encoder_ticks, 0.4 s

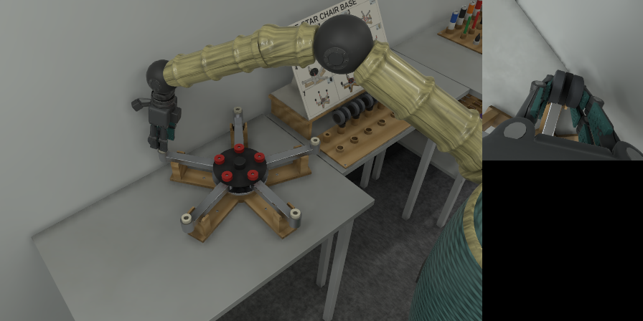R joints 127 -10 7 63 2 -53 -7, 976 -21 144, 17 6 -98, 31 -95 0, 41. Torso joints 532. Camera 192 629 1033, 43 -56 -71, -82 -57 -4
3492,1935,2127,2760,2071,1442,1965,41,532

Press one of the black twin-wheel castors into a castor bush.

3486,1936,2127,2756,2070,1439,1965,31,531
